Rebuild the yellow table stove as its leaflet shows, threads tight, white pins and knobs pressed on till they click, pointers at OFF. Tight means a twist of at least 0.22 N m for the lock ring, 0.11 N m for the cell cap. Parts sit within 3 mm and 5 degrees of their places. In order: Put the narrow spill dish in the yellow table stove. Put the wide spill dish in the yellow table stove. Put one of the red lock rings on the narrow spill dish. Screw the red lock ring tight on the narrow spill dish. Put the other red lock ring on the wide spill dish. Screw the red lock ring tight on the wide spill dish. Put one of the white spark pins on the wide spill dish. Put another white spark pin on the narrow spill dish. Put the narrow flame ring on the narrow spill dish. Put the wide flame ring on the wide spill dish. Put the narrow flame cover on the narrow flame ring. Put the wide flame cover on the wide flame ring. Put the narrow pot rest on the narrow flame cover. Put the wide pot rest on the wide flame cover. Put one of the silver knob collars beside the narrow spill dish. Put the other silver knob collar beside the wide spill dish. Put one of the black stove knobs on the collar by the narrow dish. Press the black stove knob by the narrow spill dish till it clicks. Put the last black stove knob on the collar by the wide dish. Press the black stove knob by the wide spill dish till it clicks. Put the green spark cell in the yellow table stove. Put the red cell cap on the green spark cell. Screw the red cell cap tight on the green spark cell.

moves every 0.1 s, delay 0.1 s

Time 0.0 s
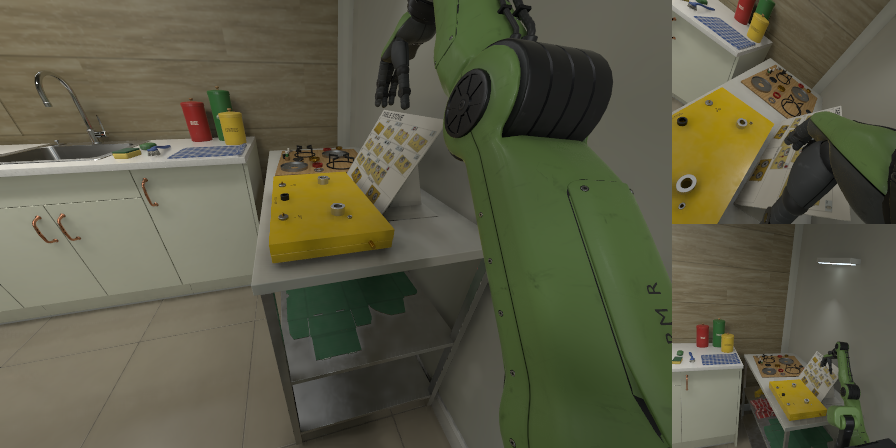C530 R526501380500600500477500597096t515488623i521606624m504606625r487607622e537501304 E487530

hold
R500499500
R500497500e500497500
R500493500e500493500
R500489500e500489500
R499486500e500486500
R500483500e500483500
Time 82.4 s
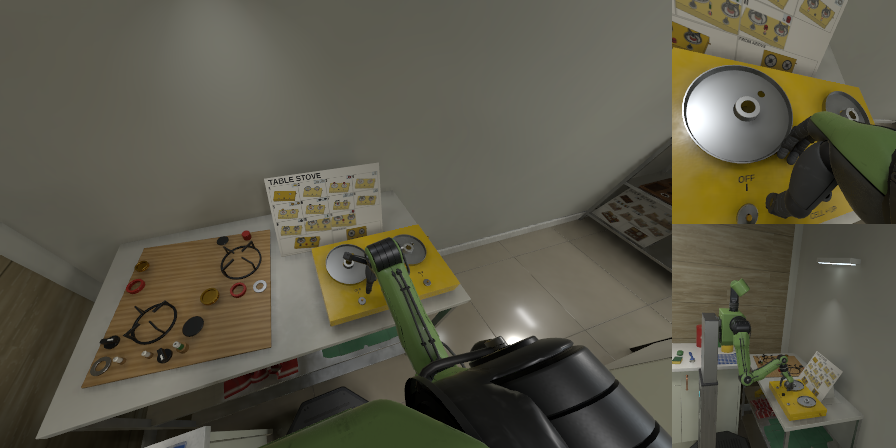C548 R525659333490595471533531589045t515516624i524576625m506577625r490540566e551633262 E482548

R506500529500510500500
R502500529500506500500
R499499529
R496499528501498500500
R493499527501495500500t500500501i501500501
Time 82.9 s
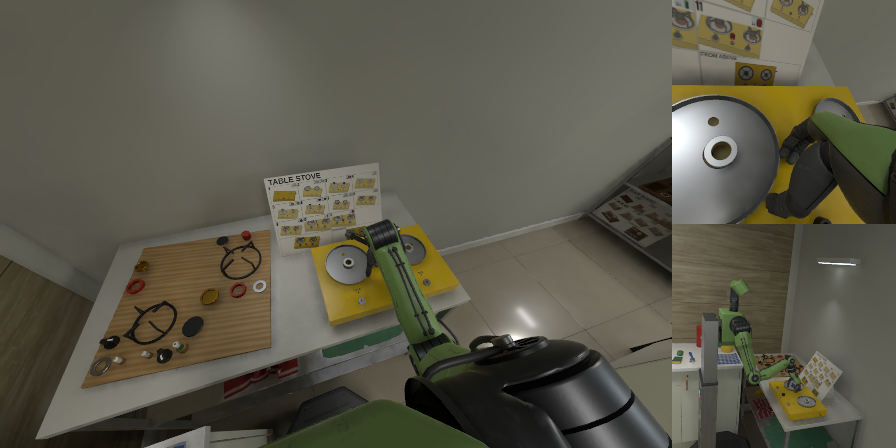C548 R528659347485595472547531583046t515516624i523578625m506577625r490540566e549629275 E482548

R489499524500492500500
R487499522500490500500
R488500517501490500500i501498500
R490500511501492500500i501497500
R494500505
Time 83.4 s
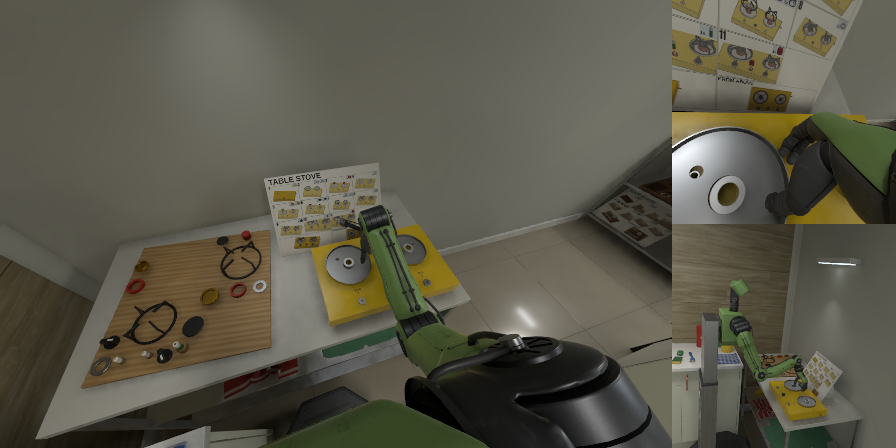C548 R523658358489595471536531588047t515516625i524580626m506577625r490540566e544626284 E482548

R498499501500498500500i500497499
Ri500496499
hold
R498500500
hold
R500500499500501500500i500496499
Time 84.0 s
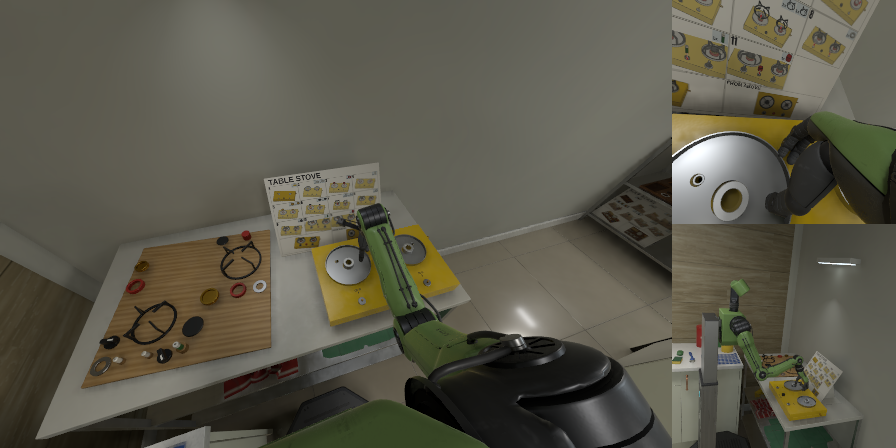C548 R522658360490595471531531590046t515516625i524578625m506577625r490540566e542626285 E482548

R501500498
R501500498500501500500i500496500
R500499499
hold
hold
R500500498500501500500i499496500
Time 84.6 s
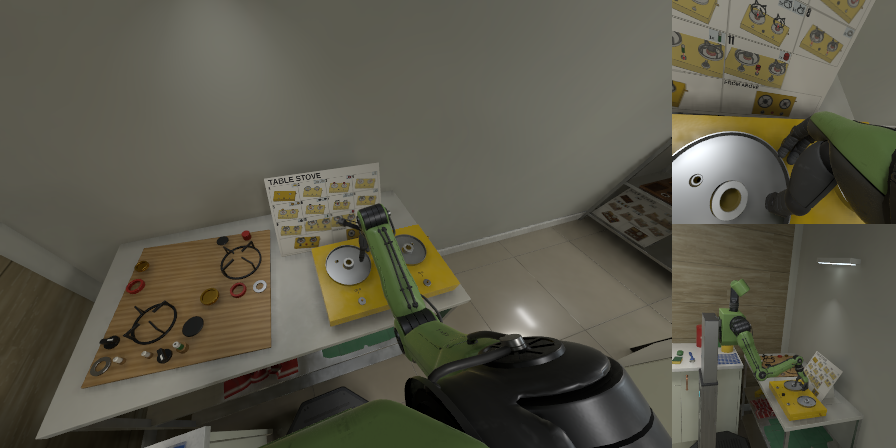C548 R522658360490595471533531589046t515516625i524577625m506577625r490540566e543626285 E482548

hold
R501500498500501500500
hold
Ri500497499
hold
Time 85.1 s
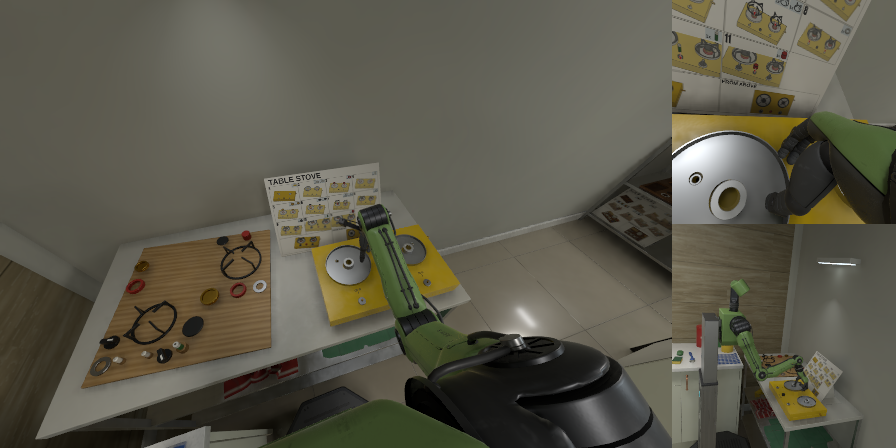C548 R523658360489595471534531589046t515516625i523577626m506577625r490540566e543626285 E482548

hold
R501500501500502500500
R503500504500504500500
R505499506500505500500
R505498506501503500500i500501500
R504496502503497499500i500502500
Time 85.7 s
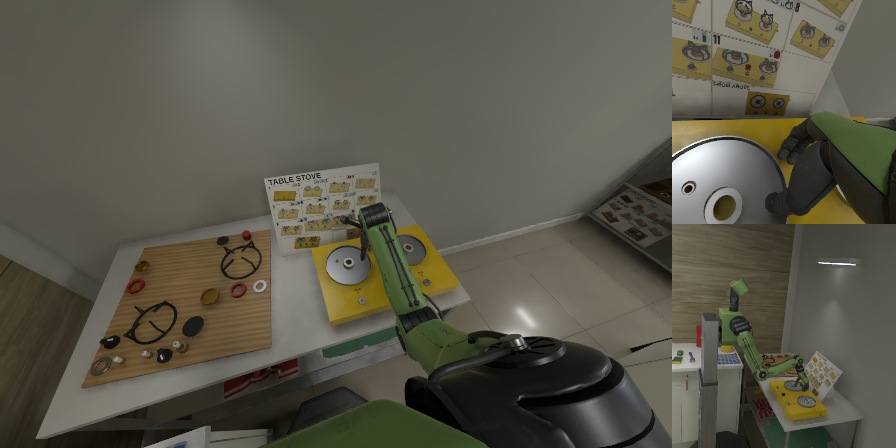C548 R524658361488595471538531587044t515516625i523574625m506577625r490540566e544625286 E482548

R503493498506491498500
R502490496508488497500i500502500
R501488496509487497500
R499489494509488497500
R497490493509489498500
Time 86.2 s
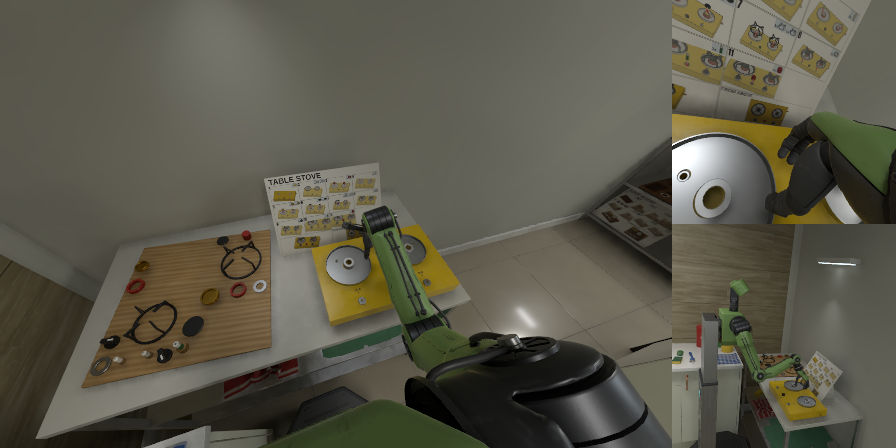C548 R526654361496598482524518595046t515516625i524577625m506577625r490540566e547627282 E482548

R494490492506491499500
R492490492503493499500
R494493495501496500500
hold
hold
